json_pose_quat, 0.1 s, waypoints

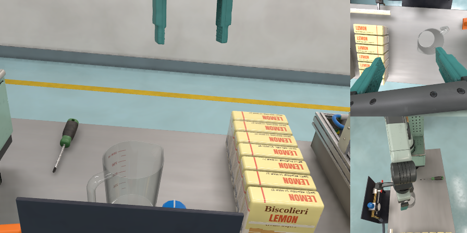R 476 -21 403, 7 -20 -98, -97 -24 -2, 94. Camera 437 -621 617, 4 85 -53, 100 1 9
{"arm": {"position": [0.476, -0.021, 0.403], "rotation": [0.058, 0.783, -0.613, 0.087], "gripper": 0.094}}

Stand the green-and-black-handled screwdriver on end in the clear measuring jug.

{}
